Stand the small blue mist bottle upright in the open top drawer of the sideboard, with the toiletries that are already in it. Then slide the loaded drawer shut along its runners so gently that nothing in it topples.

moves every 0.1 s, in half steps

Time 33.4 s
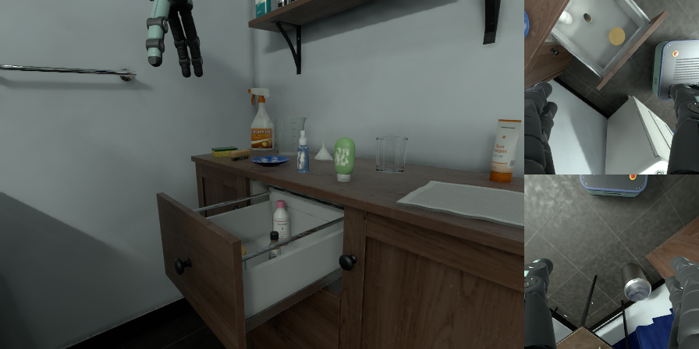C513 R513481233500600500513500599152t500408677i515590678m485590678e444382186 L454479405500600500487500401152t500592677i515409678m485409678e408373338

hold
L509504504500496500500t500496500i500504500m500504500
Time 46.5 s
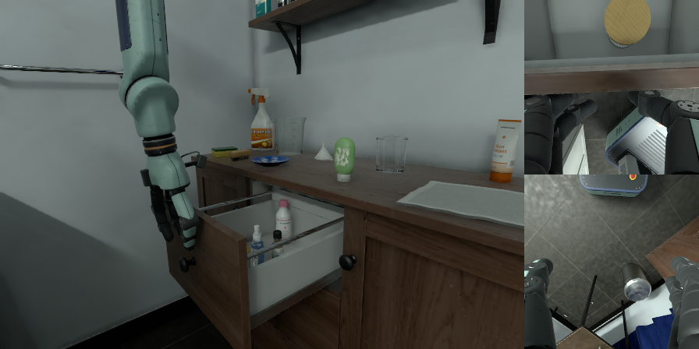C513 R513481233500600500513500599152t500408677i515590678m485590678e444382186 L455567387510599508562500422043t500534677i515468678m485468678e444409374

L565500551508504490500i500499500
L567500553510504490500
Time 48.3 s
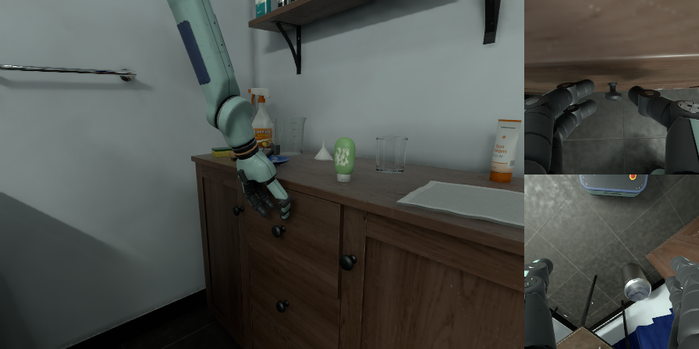C513 R513481233500600500513500599152t500408677i515590678m485590678e444382186 L504569425534590527562500422043t500534677i515468678m485468678e451426381

L522496518503504497500
L520496516
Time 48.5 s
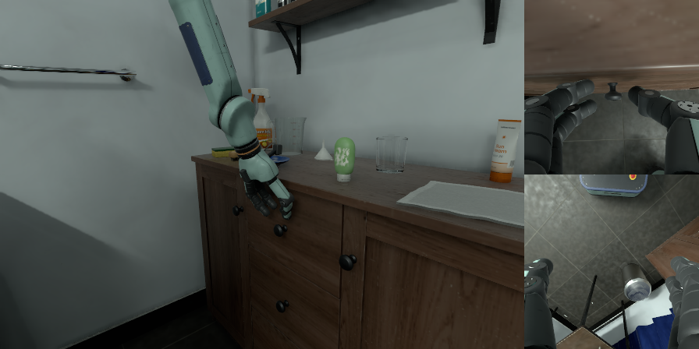C513 R513481233500600500513500599152t500408677i515590678m485590678e444382186 L505569426535590527562500422044t500534677i515468678m485468678e452427381

L520496516
Li500497501
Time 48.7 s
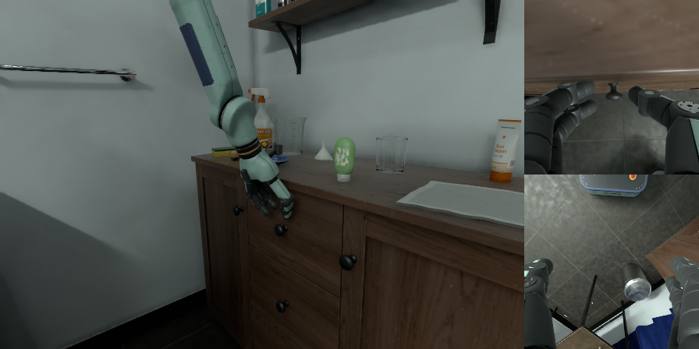C513 R513481233500600500513500599152t500408677i515590678m485590678e444382186 L505569426534590527563500422043t500534677i515469677m485468678e452427381

hold
Li500496502
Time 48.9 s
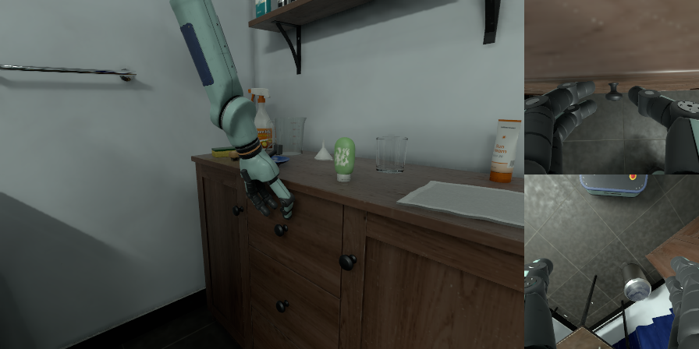C513 R513481233500600500513500599152t500408677i515590678m485590678e444382186 L505569426534590527563500422043t500534677i515469677m485468678e452427381

L517494511i500495502
hold
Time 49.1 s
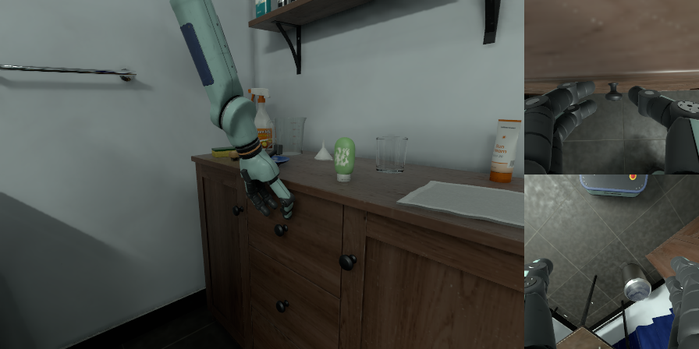C513 R513481233500600500513500599152t500408677i515590678m485590678e444382186 L506569426534590527563500422043t500534677i515469677m485468678e452427381

L508490507t500503500i500491502m500497500
L493484495500504500500t500507500i500487502m500493500
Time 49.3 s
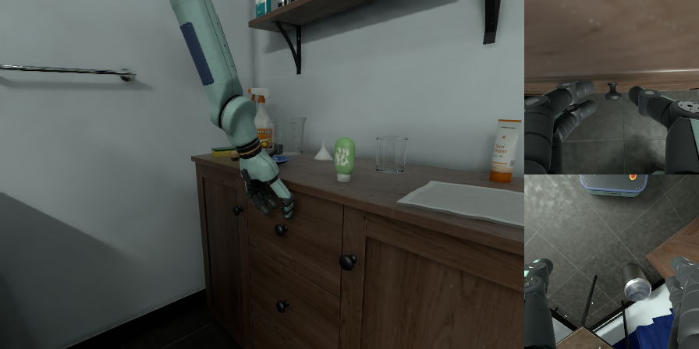C513 R513481233500600500513500599152t500408677i515590678m485590678e444382186 L506568426534590527562500422046t500535677i515466678m485466678e452427381

L471474480497504505500t500510500i500483501m500490500
L446470461494502510500t500511500i500482500m500489500
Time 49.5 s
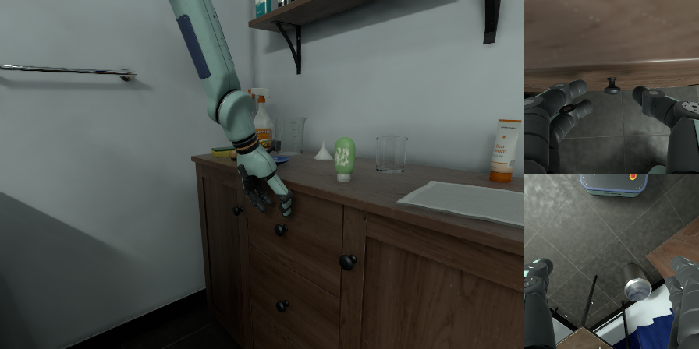C513 R514481233500600500513500599152t500408677i515590678m485590678e444382186 L502565423533591525562500421061t500541677i515455679m485460678e451423380

L434468449492502510500t500511500i500490499m500488500
R500500500 L433468447492502510500t500511500i500494499m500488500
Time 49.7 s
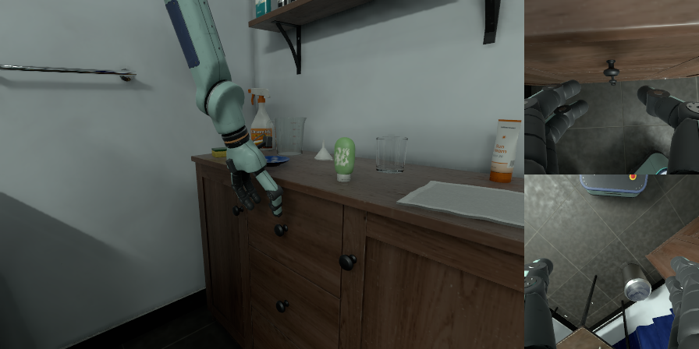C513 R513481233500600500513500599152t500408677i515590678m485590678e444382186 L495562418530593523561500421075t500548677i515448679m485453678e448418378

L439472454492500510500t500512500i500495499m500488500
L451478464492500510500t500512500i500492500m500488500
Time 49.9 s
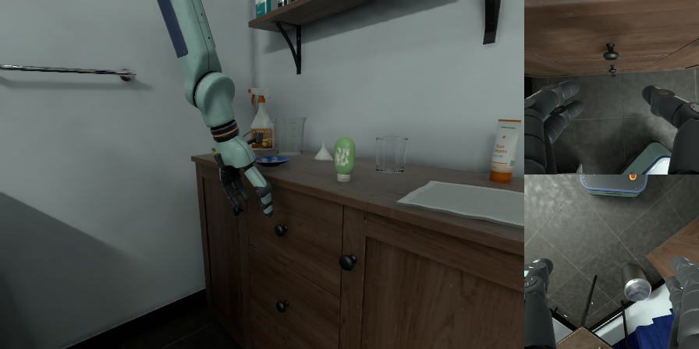C513 R513481233500600500513500599152t500408677i515590678m485590678e444382186 L489559413527594521561500421087t500555677i515446678m485446678e446413376

L470486476t500512500i500490500m500488500
L487494488t500511500i500489500m500488500
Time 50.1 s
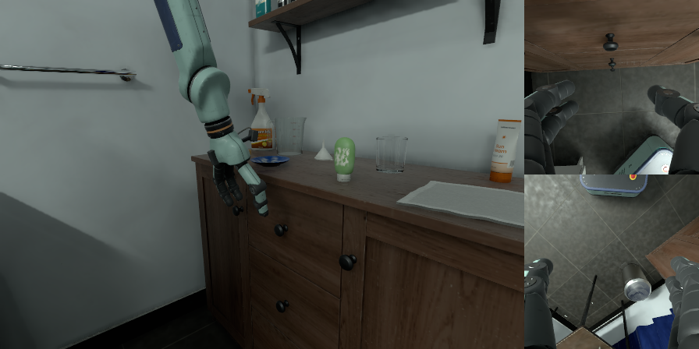C513 R514481233500600500513500599152t500408677i515590678m485590678e444382186 L486558411525595519561500421101t500562677i515439678m485439678e444410375

Lt500511500i500488500m500489500
Lt500512500i500488500m500489500
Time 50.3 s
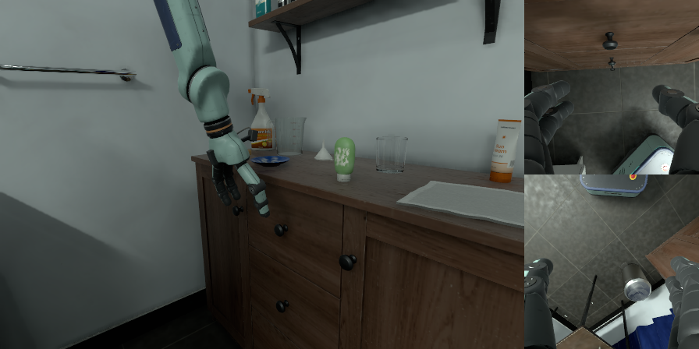C513 R514481233500600500513500599152t500408677i515590678m485590678e444382186 L486558411525595519561500421114t500569677i515432679m485432678e444410375

Lt500512500i500488500m500489500
Lt500510500i500489500m500488500
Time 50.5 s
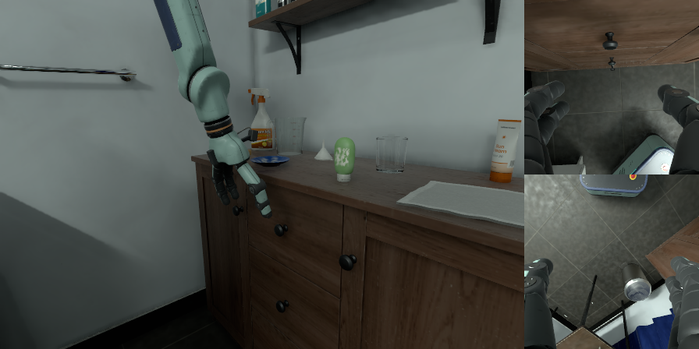C513 R514481233500600500513500599152t500408677i515590678m485590678e444382186 L486558411525595519561500421129t500577677i515425679m485425679e444410375

L500500500t500511499i500489499m500488499
Lt500512499i500489499m500489499
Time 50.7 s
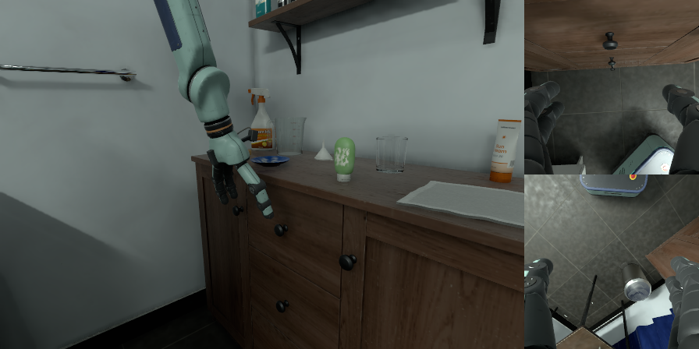C513 R514481233500600500513500599152t500408677i515590678m485590678e444382186 L486558411525595519561500421143t500583677i515418678m485418678e444410375

Lt500509500i500491500m500491500
Lt500504501i500493500m500493500
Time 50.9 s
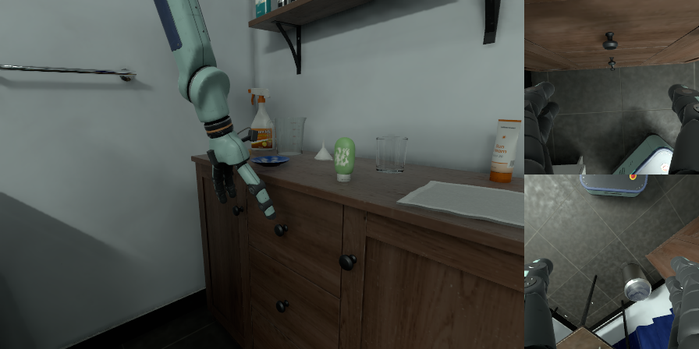C513 R514481233500600500513500599152t500408677i515590678m485590678e444382186 L486558411525595519561500421152t500590677i515411678m485411678e444410375

Lt500503500
hold
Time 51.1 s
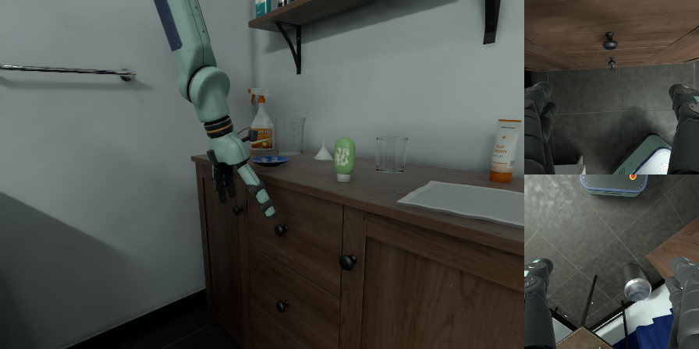C513 R514481233500600500513500599152t500408677i515590678m485590678e444382186 L486558411525595519561500421152t500591677i515409678m485409678e444410375

hold
hold
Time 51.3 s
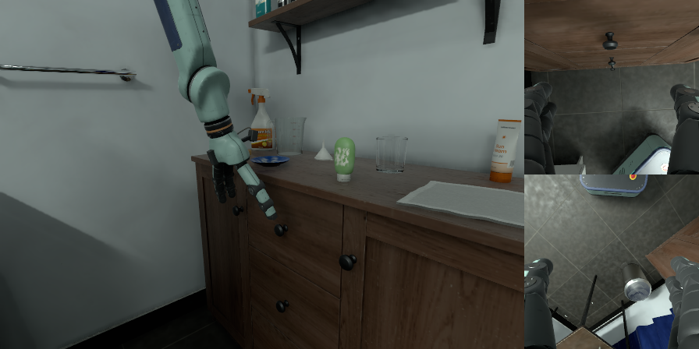C513 R514481233500600500513500599152t500408677i515590678m485590678e444382186 L486558411525595519561500421152t500592676i515409678m485409678e444410375

hold
hold
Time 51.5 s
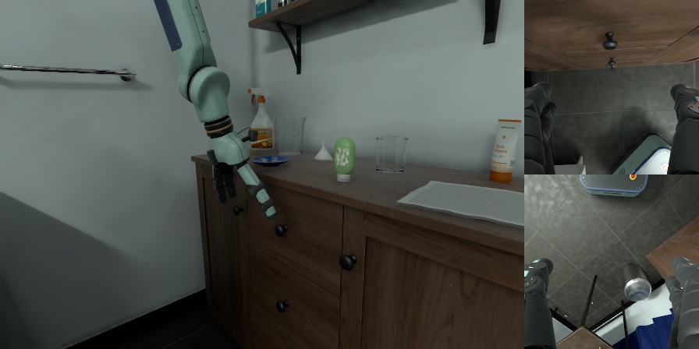C513 R514481233500600500513500599152t500408677i515590678m485590678e444382186 L486558411525595519561500421152t500592676i515409678m485409678e444410375

hold
hold
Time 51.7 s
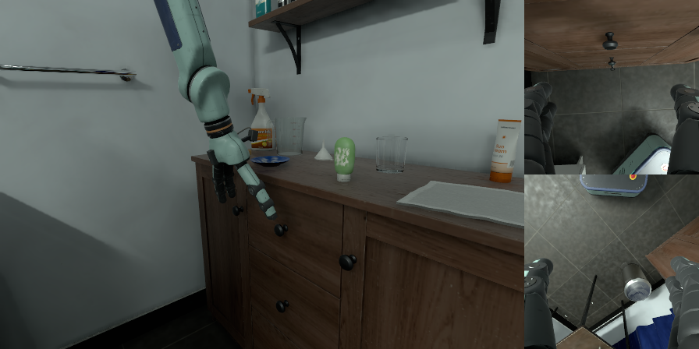C513 R514481233500600500513500599152t500408677i515590678m485590678e444382186 L486558411525595519561500421152t500592676i515409678m485409678e444410375

hold
hold
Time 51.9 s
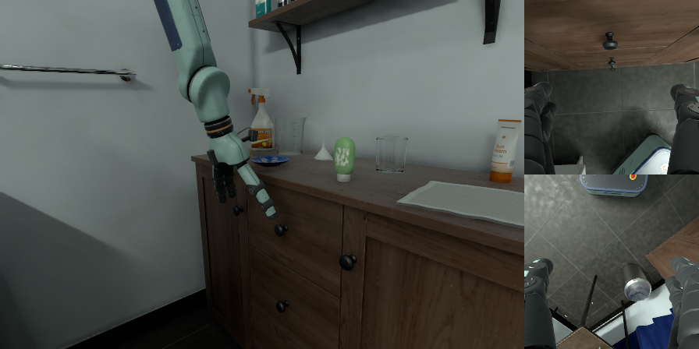C513 R514481233500600500513500599152t500408677i515590678m485590678e444382186 L486558411525595519561500421152t500592676i515409678m485409678e444410375

done
